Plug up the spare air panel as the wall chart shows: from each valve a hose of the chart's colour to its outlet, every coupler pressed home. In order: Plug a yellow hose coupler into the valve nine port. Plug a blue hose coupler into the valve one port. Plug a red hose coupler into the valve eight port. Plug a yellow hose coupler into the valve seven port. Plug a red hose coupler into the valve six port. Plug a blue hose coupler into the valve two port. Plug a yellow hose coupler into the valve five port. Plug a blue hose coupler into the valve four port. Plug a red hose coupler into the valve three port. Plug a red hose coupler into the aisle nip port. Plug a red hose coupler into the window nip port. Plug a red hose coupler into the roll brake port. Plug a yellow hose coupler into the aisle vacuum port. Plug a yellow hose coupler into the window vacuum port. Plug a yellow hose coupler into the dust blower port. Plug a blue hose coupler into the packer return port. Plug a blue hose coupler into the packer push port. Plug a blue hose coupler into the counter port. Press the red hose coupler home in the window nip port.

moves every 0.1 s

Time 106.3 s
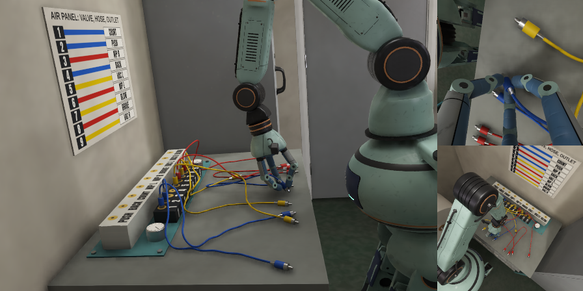C515 R534593498525596489411527538011t500482645i510505646m490505646e545451499

R500477500t500506497i490495494m510495494
R500481500t500507497i489495494m511495494
Rt500508496i489494493m512494493
R500498501i488494493
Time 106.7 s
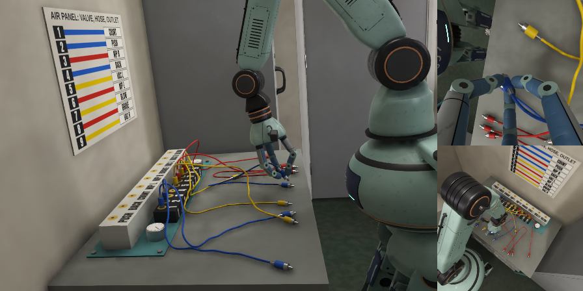C515 R534586498524596489411527538010t500482645i509505645m491505645e551446498

Rt500509496i487493492m513493492
R500500500t500510495i486492491m514493491
Rt500511495i485492490m515492490
Rt500512495i484491490m516492490
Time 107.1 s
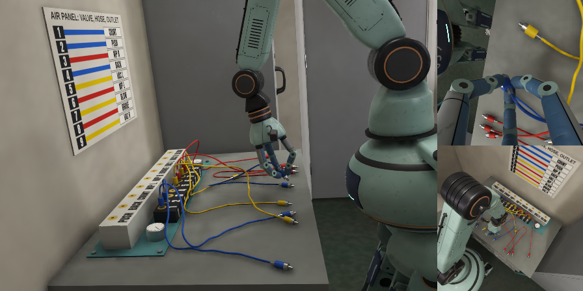C515 R534586498525596489411527538009t500482645i509505645m491505645e551446498

hold
R499498500t500513494i483491489m517491489
R495487500500501500500t500514493i482490488m518490488
R490475500500504501500t500515492i481490487m519490487
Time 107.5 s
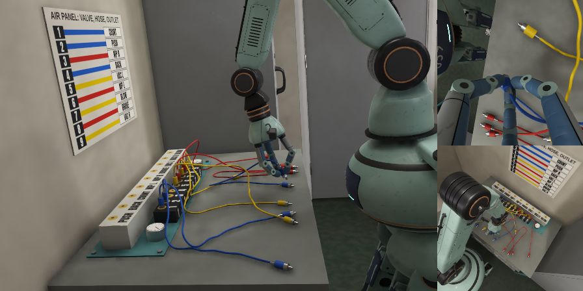C515 R533584498525596489412527538008t500483645i508505645m491505645e553445498

R483464500501510503500t500514493i483490488m517491489
R477457501503517504500i484491490m516491490
R471454500504527506500t500512494i485491490m515491491
R463455500506534508500i486491491
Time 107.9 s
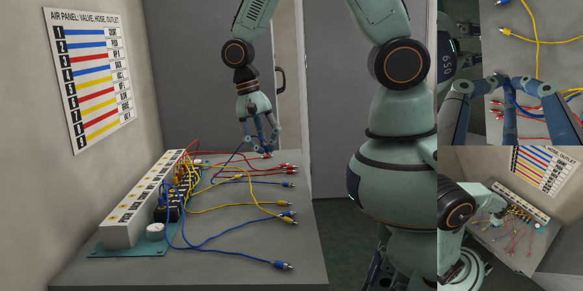C515 R523566498515598488423519561008t500483645i508505645m492505645e567437495

R458462500507535507500m514492491
R454469499508535506500
R450478499509535506500i487492491
R450487499509532505500m513492491
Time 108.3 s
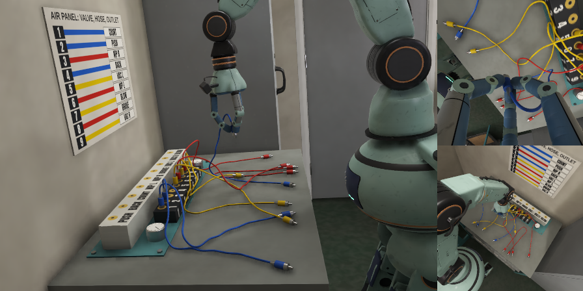C515 R503552499501600496465504593008t500482645i508505645m492505645e569435493

R448491499509532503500m512492492
R446493499510533502500
R444495499511535501500
R442498499511536500500
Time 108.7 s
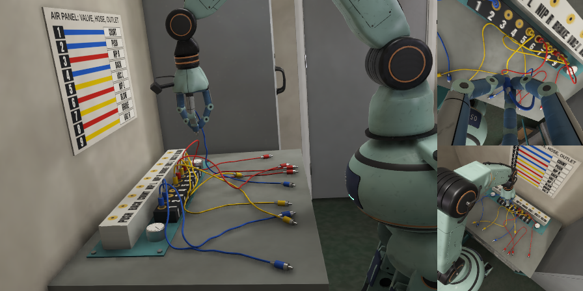C515 R479548500502599511514489598008t500482645i508505645m492505645e554443491

R441508500511536499500
R448521500510533498500t500512494i488491492
R469540500507525498500
R490555499505517499500
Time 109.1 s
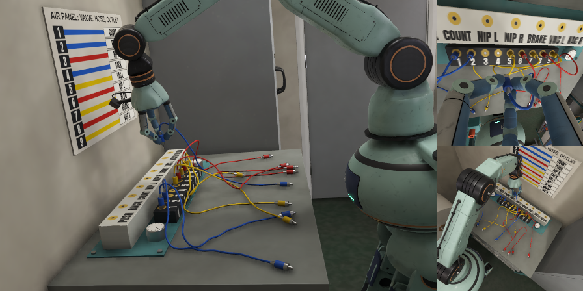C515 R459557501514597521557475578008t500482645i508505645m492505645e531465488

R504555499503508500500
R509547499501502500500
R507537499
R503526500m511491492
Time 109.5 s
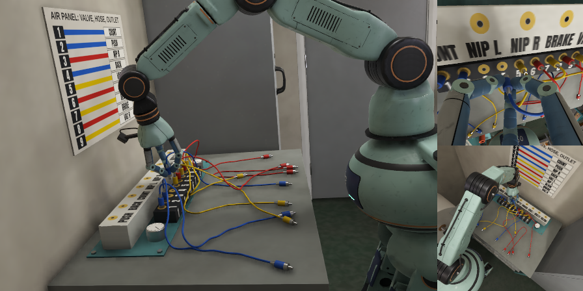C515 R461578500517596522563472573008t500482645i508505645m492505645e525474488

R501514500
hold
R501500500
hold
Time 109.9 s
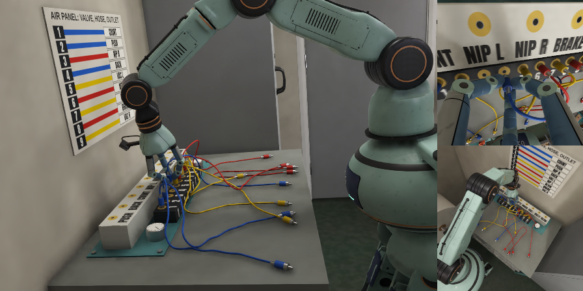C515 R461581500516596522563472573008t500482645i507504645m492504645e524475488

Ri489491493m511491493
hold
R501501501498500502500
R502503502496500503500
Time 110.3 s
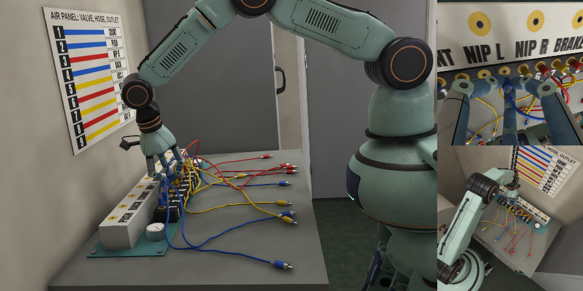C515 R461582500515597521563474573008t500482645i508504645m492504645e525474488

R502504503495500504500
R502505502495500504500
R502505502497500503500
R501504501498500501500
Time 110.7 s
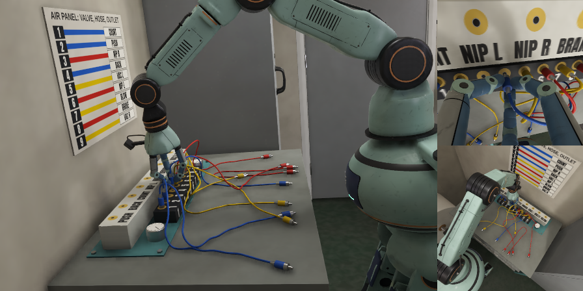C515 R462584501510598515564482575008t500482645i507504645m492504645e526472490

R500504500
R500504500
R500503500
hold
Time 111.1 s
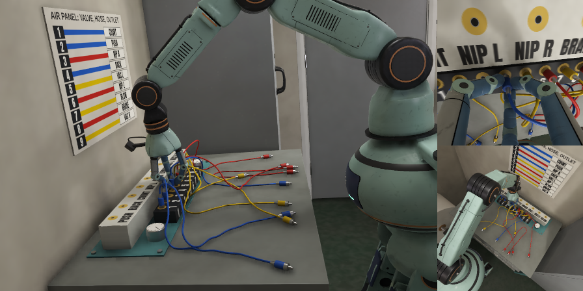C515 R462585501510598515564483575008t500482645i507504645m492504645e526472491

R500502500t500513493i490490493
hold
hold
hold
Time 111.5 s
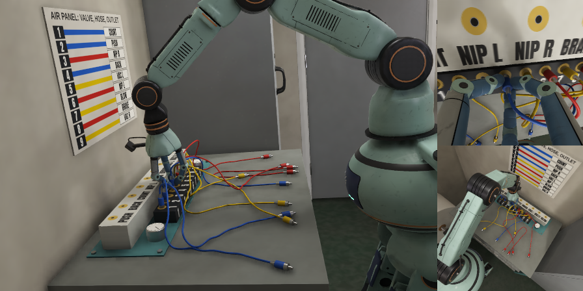C515 R462585501510598515564483575008t500482645i508504645m492504645e526472491

hold
hold
hold
hold
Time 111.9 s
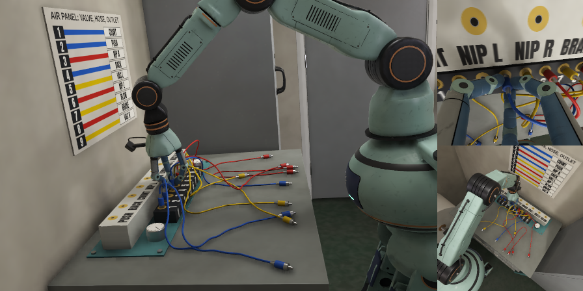C515 R462585501510598515564483575008t500482645i508504645m492504645e526472491

R500506500t500516491i487489490m513489490
R500510500t500524486i478484481m522484482
R500513500t500524485i477483480m523484480
R501515501
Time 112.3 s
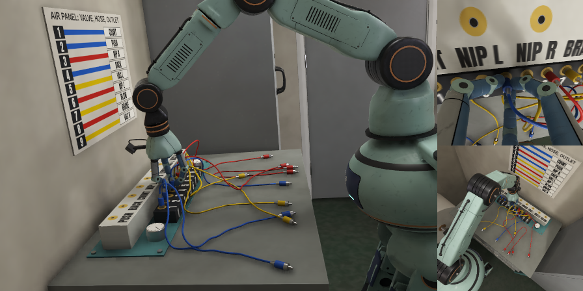C515 R462587501509599514564483575006t500483645i507504644m493504644e525474491

R501512501m522484481
Rt500522488i474485478m525485479
hold
hold
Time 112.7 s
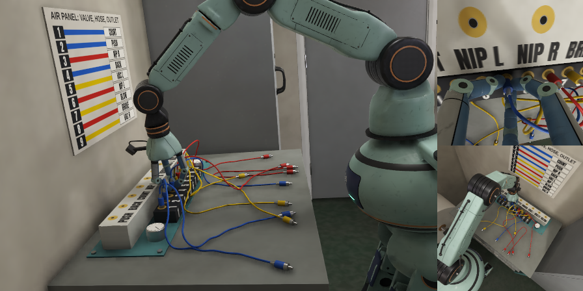C515 R462588501509599514564483575006t500483644i506505644m494505643e525474491

hold
R501506501t500515492i482488486m518488486
R500502501t500505498i494496497m506496497
R500501500t500499500i501500500m499500500
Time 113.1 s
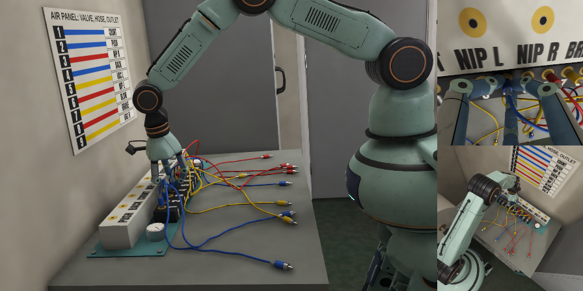C515 R462587501509599514564483575007t500482644i506505644m494506644e525474491

R500500500t500499500i501501500m498500500
R500495500
R499491499
R499492499
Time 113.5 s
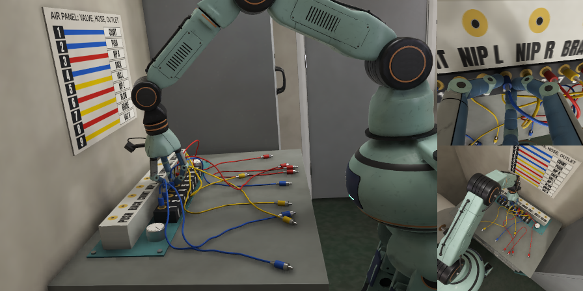C515 R461585501509598515564483575011t500481644i508507644m491507644e526473491

R500497499m501499499
Ri499499499m502499499
hold
R500498499i499498499m502498499
R499488498
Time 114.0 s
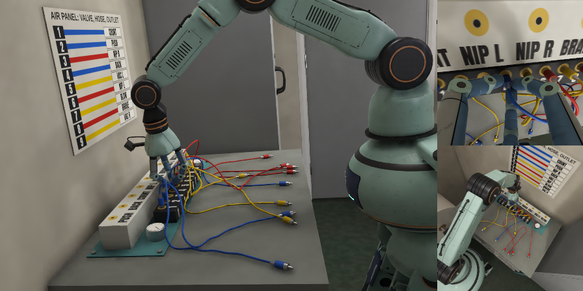C515 R461584501510598515564483575010t500481644i508507644m492507644e526472490

R498476496
R497463495t500501501i506503501m494503501
R499457495500499500500i509504502m491504502
R516465505499492501500t500499502i509505502m491505502
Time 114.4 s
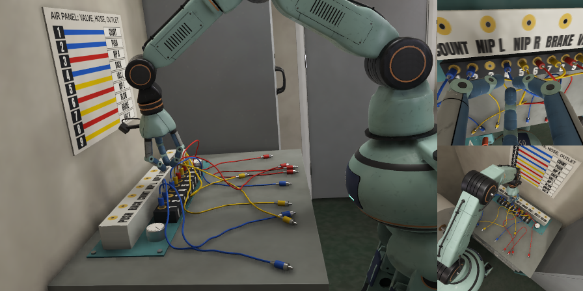C515 R460569499509599515564483575014t500482645i512507645m488507644e530465489

R535479518497484501500i506503502m494503502
R544491524495476501500t500498501
R543500524494470502500
R537504522493468501500
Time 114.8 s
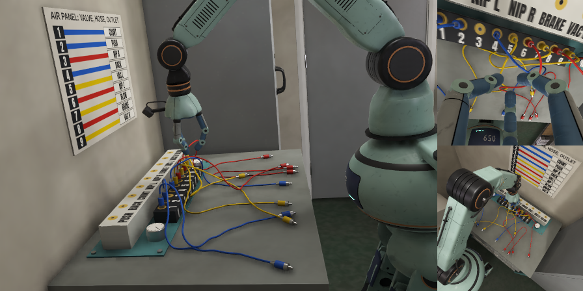C515 R478564507501599510534490593024t500480646i518510646m483510646e546450494

R534504520493469500500
R532505519494471499500
R531505519494471499500
R531506519494470498500
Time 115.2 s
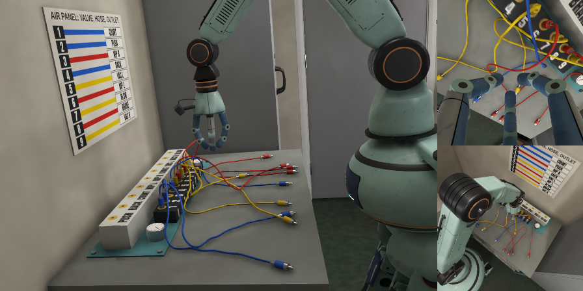C515 R492567515498600500489500599024t500480646i518510647m483510646e554444500

R531506519494470497500
R533508520494468496500
R534509521494466495500
R536511522494465494500
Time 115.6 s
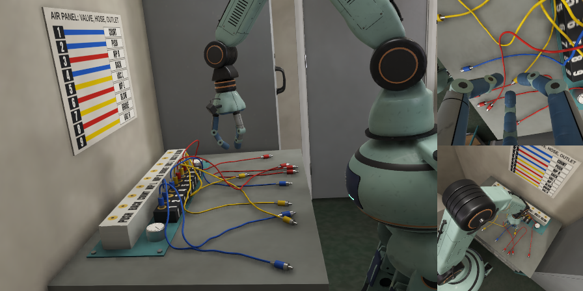C515 R507570523505599491445510583024t500480646i518510647m483510646e557443506

R537513523495463493500
R538516522496462492500
R536519521497464492500
R534522520498470493500
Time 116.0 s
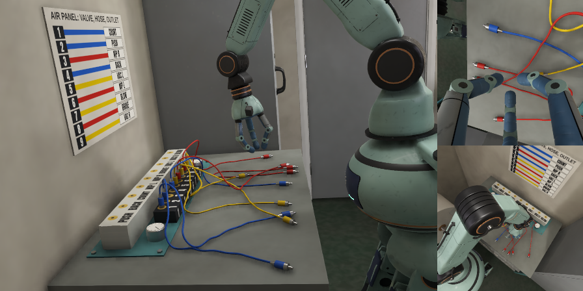C515 R524577533520597491411522540024t500480646i518510647m483510646e556446513

R531523518499478495500
R525522514500486497500
R518518510500493498500
R509510505
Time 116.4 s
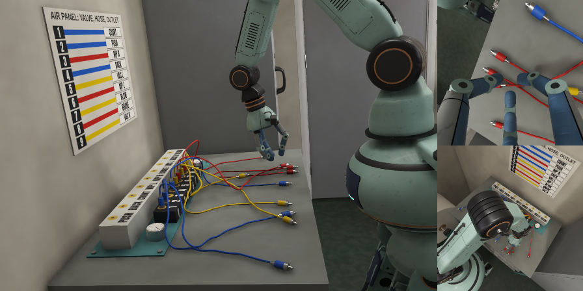C515 R536586539527596495406527518024t500480646i518510647m483510646e553450519

hold
hold
hold
hold
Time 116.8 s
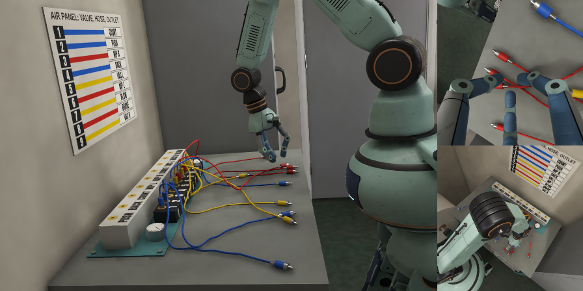C515 R537587539527596495406528518024t500480646i518510647m483510646e553450519

R508505495500500498500t500504500i496497500m504498500
R517509490500499497500
R521511487500499496500t500504500i496497500m504497500
R519510488499499496500t500504500i495498500m504497500
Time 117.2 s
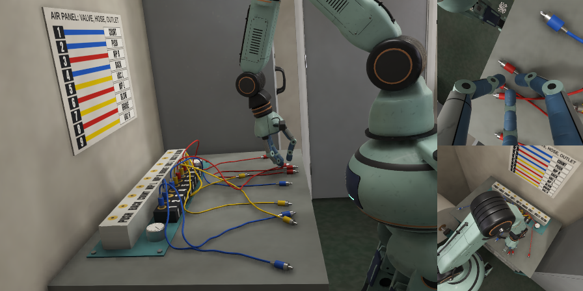C515 R543590535531595495407532517017t500484646i514508647m486509646e552451519

R511506493t500504500i495498500m504497500
R504501498500500499500t500504500i496498500
Rt500502499i496497498m504498498
Rt500508497i489494494m511494494
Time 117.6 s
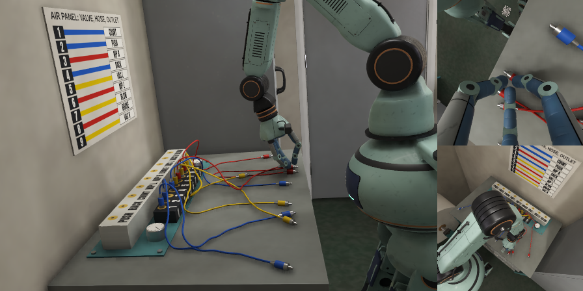C515 R546592534533594495407534516007t500488646i510506647m490506646e551452519

Rt500502499i497498498m503498498
Rt500505498i493496497m506496497
Rt500507496i490494494m510495494
Rt500507497i490495495m509495495
Rt500498502i504503502m497503503
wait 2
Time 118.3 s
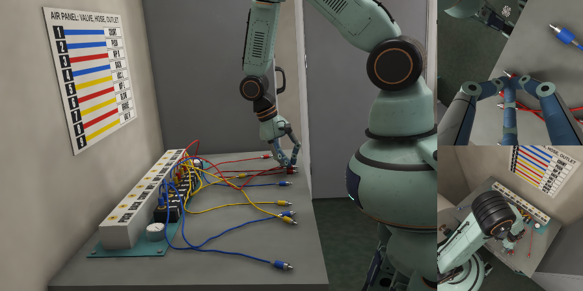C515 R545592534533594495407534516003t500490646i508504646m492505646e551452519

R500505500
R500510500m499500500
R500510500
R499507500
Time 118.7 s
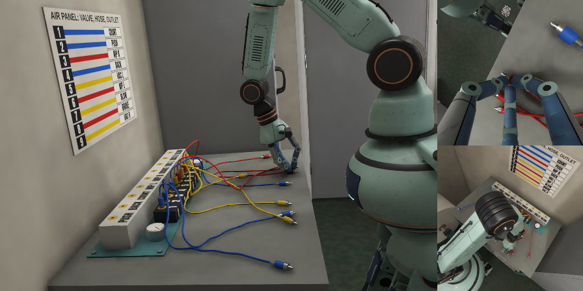C515 R545595534533594495407534516006t500489647i510505646m490505647e549454520

R495503500
R491501501
R489500502i499500500m502501499
R489500502t500495500i503503500m497504499
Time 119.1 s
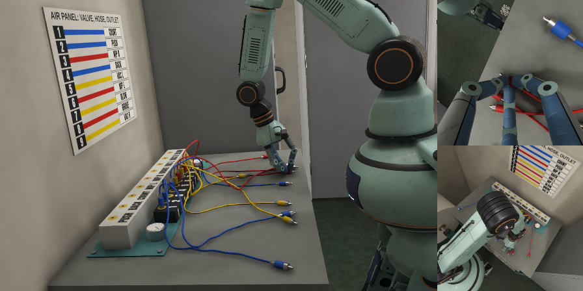C515 R542595534533594495407534516007t500489647i511505647m489505647e547456520

R494499501i504503500
R498498500i504504500m496504500
R500497500i502501500m498501501
R500496500t500495500i504502500m495502501
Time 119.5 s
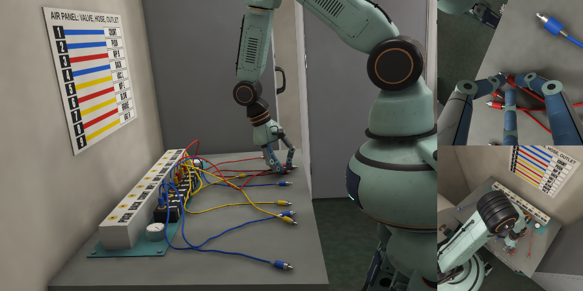C515 R540595534533594495407534516016t500484647i514509647m486509646e547456520

R500490500m496501500
R500485500
R500489500
hold
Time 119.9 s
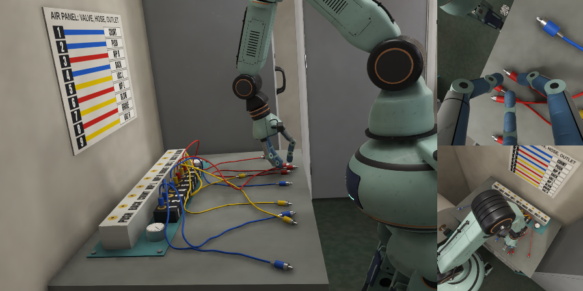C515 R541590534533594495407534516024t500480647i517510647m483510646e550452518

hold
R490497507500500502500
R481494513500500504500
R479494515500500504500
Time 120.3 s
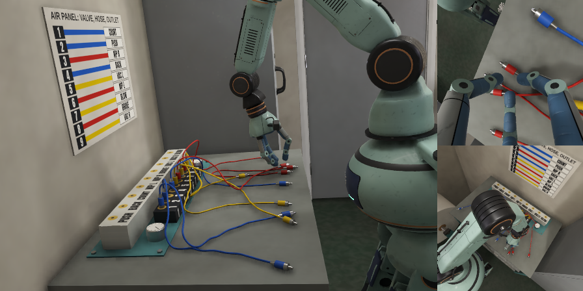C515 R536589537530595495406531517024t500480647i517510647m482510646e551452519

R481495513500500503500
R489497508
hold
hold
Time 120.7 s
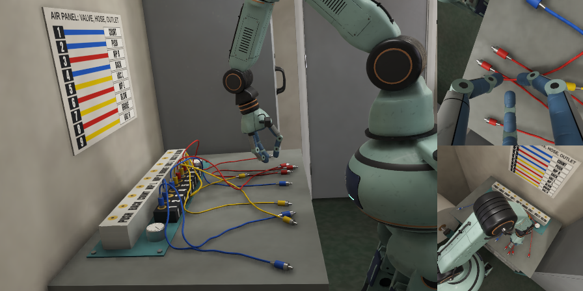C515 R531587541528596495406529517024t500480647i517510647m482510646e550453520

hold
R506505494501500501500
R512510489
R515511487500499501500
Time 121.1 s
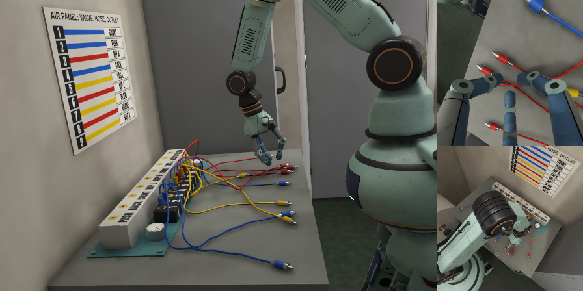C515 R534589539527596496405528517024t500480647i517510647m482510646e550453519

R514511488500499501500
R511512491
R508512494
R505509497
